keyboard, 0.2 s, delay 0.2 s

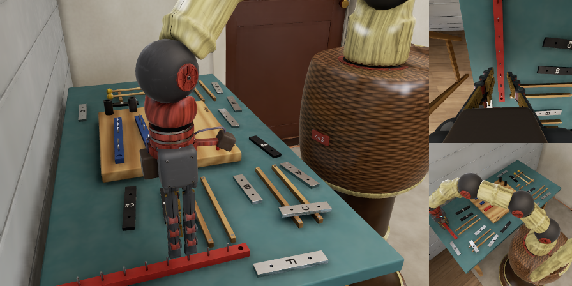R -63 415 477, 0 100 0, -30 0 95, 33. Base. Camera 488, 0 46 89, 100 1 0

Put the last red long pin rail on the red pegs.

> f7
